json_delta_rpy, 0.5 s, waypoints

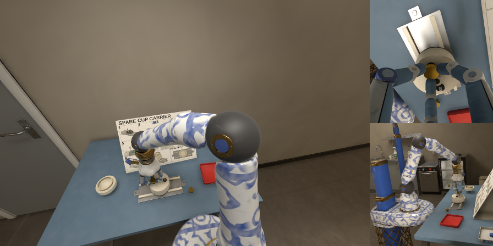R 375 240 95, 0 0 -100, 68 -73 0, 20, tips 0 -18 145, 15 9 146, -16 8 145. Base. Camera 27 139 678, 79 -11 -60, -14 -99 0

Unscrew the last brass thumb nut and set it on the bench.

{"arm": {"position": {"x": 0.3, "y": 0.1, "z": 1.8}, "rotation": {"roll": -0.1, "pitch": -0.1, "yaw": 65.7}, "grip": 0.04, "thumb": {"thumb_x": 0.0, "thumb_y": 11.7, "thumb_z": -6.1}, "index": {"index_x": -15.3, "index_y": -10.4, "index_z": -9.1}, "middle": {"middle_x": 16.2, "middle_y": -8.6, "middle_z": -9.1}}, "base": {"forward": 0.0, "left": -0.2, "turn_left": 0.0}}
